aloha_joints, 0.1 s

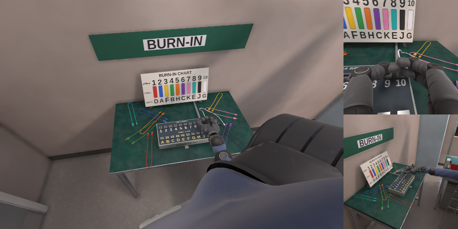R joints -26 3 27 113 2 -23 106, 535 -625 94, 80 -48 -37, -52 -85 -2, 0, tips 0 -12 159, 15 0 158, -15 17 163. Torso joints 940. Base. Head -35 50. Camera 114 -50 952, 53 -36 -77, -57 -82 0
[-0.455, 0.050, 0.471, 1.968, 0.032, -0.403, 1.848, 0.00, 0.000, -0.012, 0.159, 0.015, 0.000, 0.158, -0.015, 0.017, 0.163, 0.940, 0.000, 0.000, 0.000, -0.610, 0.874]

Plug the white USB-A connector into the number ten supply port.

[-0.455, 0.049, 0.470, 1.967, 0.033, -0.402, 1.848, 0.00, 0.000, -0.002, 0.152, 0.015, -0.004, 0.156, -0.015, 0.003, 0.156, 0.940, 0.000, 0.000, 0.000, -0.607, 0.873]
